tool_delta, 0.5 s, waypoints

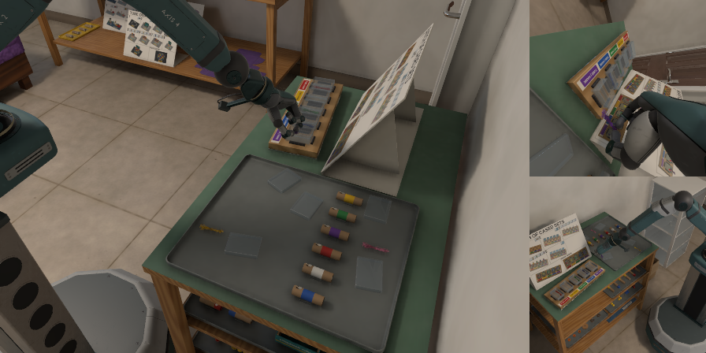R 79 595 795, 46 78 -41, 57 10 82, 2, tips 18 34 107, 19 57 108, 7 45 65. Base. Camera 694, 0 68 73, 100 0 0

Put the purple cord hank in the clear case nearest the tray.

R515566499492483480498t501507497i501494497m500500498 B500500500
